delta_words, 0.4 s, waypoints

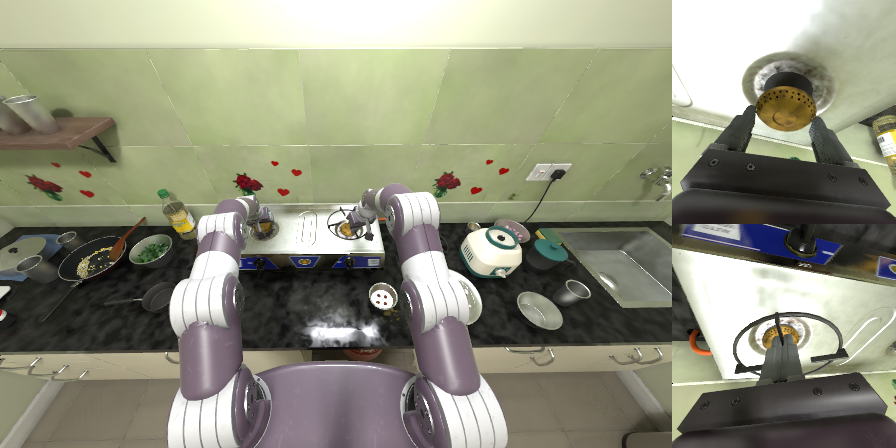R 74 665 619, -20 93 31, -93 -8 -37, 3. L -317 689 675, -10 86 49, -98 1 -20, 76. Base. Head 0 46. Camera 868, 0 72 70, 100 0 0

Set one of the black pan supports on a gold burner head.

R right 10 down 4 away 9 tipaway 1 ccw 9 tipright 2 close 3 L left 1 down 20 near 3 tipaway 4 tipleft 1 close 10 B500500500 E499500
